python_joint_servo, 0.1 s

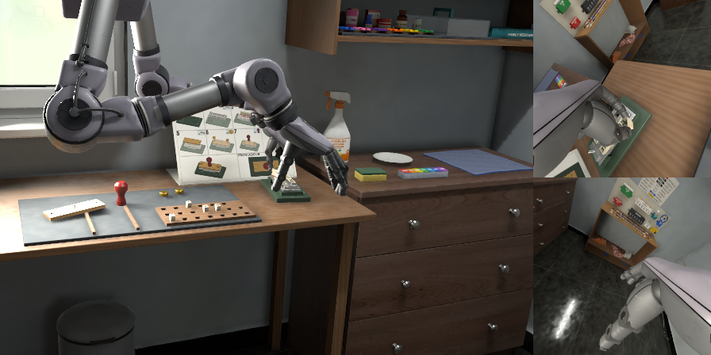R joints -19 28 129 16 -71 18, 384 -348 1072, 0 0 -100, 100 0 0, 96, tips 15 -12 123, 26 105 124, 5 106 125, -16 106 122, -40 102 103. L joints 1 14 86 20 -61 -17, 451 358 901, -15 8 -99, -96 24 17, 4, tips 14 -34 124, 22 -61 125, 5 -45 63, -12 -43 55, -28 -40 51. Torso joints 668. Base. Camera 127 -1410 1413, 16 94 -29, 99 -15 6
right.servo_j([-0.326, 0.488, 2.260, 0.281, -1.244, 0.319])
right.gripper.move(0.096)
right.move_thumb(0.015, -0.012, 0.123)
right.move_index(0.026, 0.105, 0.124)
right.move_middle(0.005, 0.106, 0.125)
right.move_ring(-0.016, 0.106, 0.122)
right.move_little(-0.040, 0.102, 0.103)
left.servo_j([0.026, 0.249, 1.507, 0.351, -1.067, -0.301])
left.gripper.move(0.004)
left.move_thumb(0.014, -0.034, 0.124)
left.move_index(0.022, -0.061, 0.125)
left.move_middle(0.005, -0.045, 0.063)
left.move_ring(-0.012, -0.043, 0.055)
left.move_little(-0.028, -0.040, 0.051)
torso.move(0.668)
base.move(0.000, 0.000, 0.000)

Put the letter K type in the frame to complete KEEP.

right.servo_j([-0.326, 0.489, 2.259, 0.283, -1.244, 0.320])
left.servo_j([0.128, 0.191, 1.375, 0.127, -1.049, 0.019])
left.gripper.move(0.000)
left.move_thumb(0.016, -0.045, 0.121)
left.move_index(0.021, -0.051, 0.122)
left.move_ring(-0.012, -0.043, 0.056)
left.move_little(-0.027, -0.040, 0.051)
